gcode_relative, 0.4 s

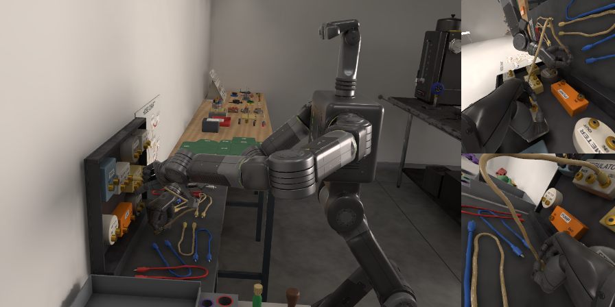R 570 102 843, 4 34 -94, 56 77 30, 0, tips 18 36 105, 19 53 107, 6 44 66, -10 40 58, -21 40 53. L 608 223 1042, 86 -9 -51, 17 98 10, 13, tips 18 -27 106, 17 -67 108, 6 -44 74, -10 -40 66, -21 -39 59. Base. Camera 326 1339 1513, 2 -96 -29, -100 -3 4

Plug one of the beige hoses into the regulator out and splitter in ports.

T1 G91 G1 X-19.3 Y-2.3 Z40.2 A-5.9 B-4.6 C3.0 S0.0
T1 M100 (middle) 0.1 1.0 -1.5
T2 G91 G1 X0.0 Y0.0 Z0.0 A0.0 B0.0 C0.0 S13.6
